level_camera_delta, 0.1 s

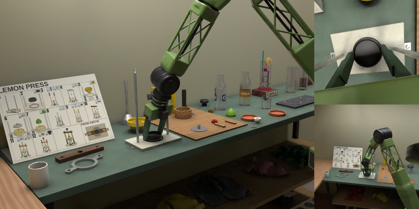R -33 501 1444, -22 94 25, 74 0 67, 69. Base. Camera 536, -1 25 97, 100 3 0

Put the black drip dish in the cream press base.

R500505500500501500496 B500500500
